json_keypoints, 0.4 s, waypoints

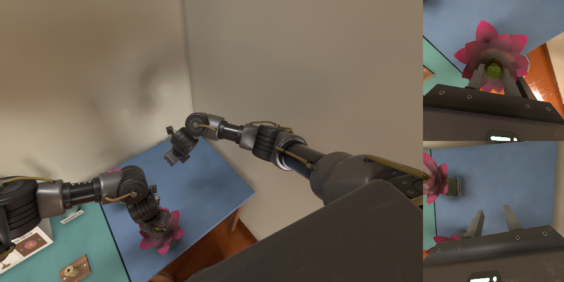R 605 -76 966, 38 18 -91, 42 -91 0, 44. L 390 65 897, -1 0 -100, -56 -83 0, 39. Base. Head -24 50. Camera 120 -31 1636, 59 -26 -77, -41 -91 0
{"right": {"points": [558.7, -97.8, 1074.6, 591.3, -47.4, 965.9, 618.4, -105.3, 965.9]}, "left": {"points": [390.3, 65.3, 1017.0, 373.1, 40.8, 897.1, 406.1, 89.8, 896.9]}, "base": [0.0, 0.0, 0.000], "head": [-0.420, 0.873]}

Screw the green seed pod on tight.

{"right": {"points": [558.8, -97.8, 1074.6, 591.4, -47.4, 965.9, 618.5, -105.3, 966.0]}, "left": {"points": [389.2, 64.6, 1017.0, 398.4, 36.4, 897.0, 380.6, 92.6, 897.0]}, "head": [-0.419, 0.875]}
